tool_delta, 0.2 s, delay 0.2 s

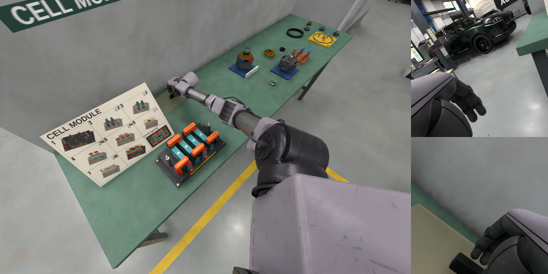R -204 694 742, -19 97 17, -74 -26 62, 20, tips 15 29 124, 22 64 126, 5 65 126, -11 40 66, -27 38 59. L -121 730 -325, -27 94 19, 95 29 -9, 42, tips 15 -18 124, 23 -75 125, 5 -75 125, -13 -76 122, -34 -76 109. Base. Camera 1527, 0 86 52, 100 0 0

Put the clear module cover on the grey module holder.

R501498508500500500480t500508500i500495499m500491500r500500500l500500500 L500500500500500500501t500500500i500500500m500501500r500500500l500500500
